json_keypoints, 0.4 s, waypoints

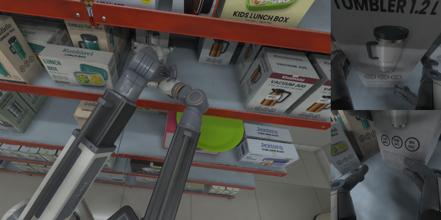R 604 391 394, 1 97 -25, 99 -4 -11, 68, tips 0 -43 145, 12 42 146, -12 42 146. L 642 443 481, 65 67 -36, 72 -69 0, 126, tips 0 78 144, 12 -77 145, -12 -77 145. Camera 274 -25 869, 43 42 -80, 77 -64 8
{"right": {"points": [602.6, 275.1, 423.5, 559.7, 393.0, 398.4, 647.3, 389.9, 389.1], "thumb": [0.0, -43.2, 145.5], "index": [11.5, 42.0, 146.4], "middle": [-11.5, 42.0, 146.4]}, "left": {"points": [564.2, 362.7, 524.3, 694.6, 392.5, 481.6, 589.4, 493.9, 480.9], "thumb": [0.0, 78.4, 143.8], "index": [11.5, -77.1, 144.7], "middle": [-11.5, -77.1, 144.7]}}

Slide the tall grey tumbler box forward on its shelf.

{"right": {"points": [602.2, 275.3, 423.5, 559.5, 393.2, 398.5, 647.3, 390.0, 389.3], "thumb": [0.0, -43.5, 145.8], "index": [11.5, 42.3, 146.5], "middle": [-11.5, 42.3, 146.5]}, "left": {"points": [563.9, 362.6, 524.1, 683.5, 403.0, 481.5, 600.2, 483.3, 480.9], "thumb": [0.0, 49.7, 150.9], "index": [11.5, -53.4, 151.6], "middle": [-11.5, -53.1, 152.1]}}
